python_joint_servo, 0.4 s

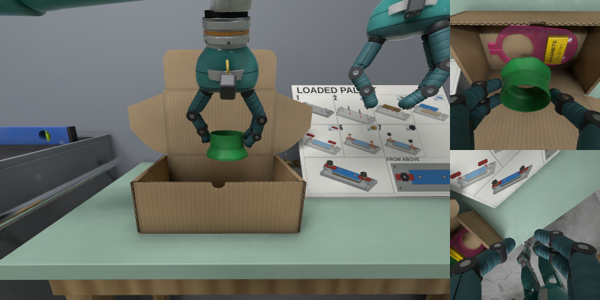R joints 115 73 -90 94 -68 90 -11, 486 -259 1081, -1 1 -100, -58 -82 0, 26, tips 0 -22 145, 12 21 146, -12 21 146. L joints 96 34 -64 98 -114 94 169, 521 -5 1016, 43 -2 -90, 4 100 0, 61, tips 0 40 145, 12 -39 146, -12 -37 147. Torso joints 470. Base. Head 0 14. Camera 201 -1 1071, 97 0 -25, 0 -100 0
right.servo_j([2.011, 1.269, -1.571, 1.639, -1.188, 1.565, -0.190])
right.gripper.move(0.026)
right.move_thumb(0.000, -0.022, 0.145)
right.move_index(0.012, 0.021, 0.146)
right.move_middle(-0.012, 0.021, 0.146)
left.servo_j([1.676, 0.600, -1.115, 1.718, -1.997, 1.639, 2.942])
left.gripper.move(0.061)
left.move_thumb(0.000, 0.040, 0.145)
left.move_index(0.012, -0.039, 0.146)
left.move_middle(-0.012, -0.037, 0.147)
torso.move(0.470)
base.move(0.000, 0.000, 0.000)
head.move(0.001, 0.251)

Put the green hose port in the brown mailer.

right.servo_j([2.010, 1.269, -1.571, 1.636, -1.189, 1.570, -0.204])
left.servo_j([1.658, 0.604, -1.118, 1.725, -2.010, 1.615, 2.924])
left.gripper.move(0.046)
left.move_thumb(0.000, 0.009, 0.136)
left.move_index(0.012, -0.012, 0.140)
left.move_middle(-0.012, -0.011, 0.141)
head.move(0.004, 0.251)
